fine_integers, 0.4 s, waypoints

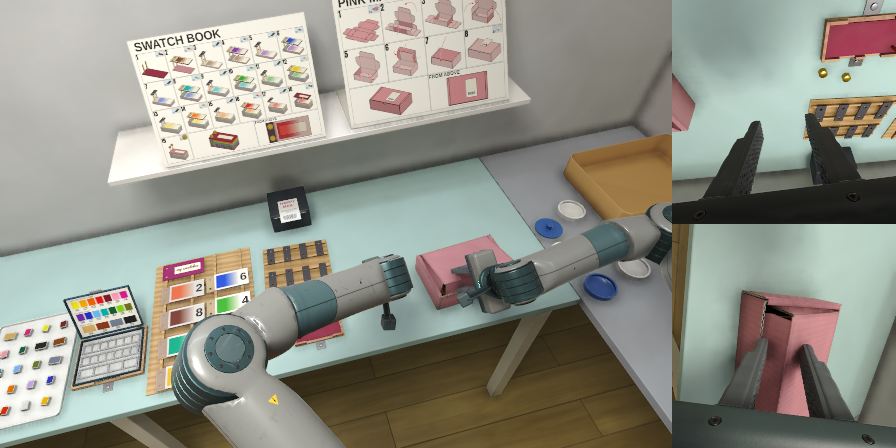R 628 -90 876, 60 -2 -80, 80 -3 60, 38. L 685 141 924, 56 -3 -83, 4 100 -1, 50. Base. Camera 157 335 1763, 64 -17 -75, -33 -94 -7
62847,-8969,87622,18851,18169,6048,3842,68475,14100,92414,485,25449,-225,5015,0,0,0

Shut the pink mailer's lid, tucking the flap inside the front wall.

62582,-9000,87554,19646,18968,4932,4576,68487,14101,92403,479,25450,-238,5015,-6,-8,-3
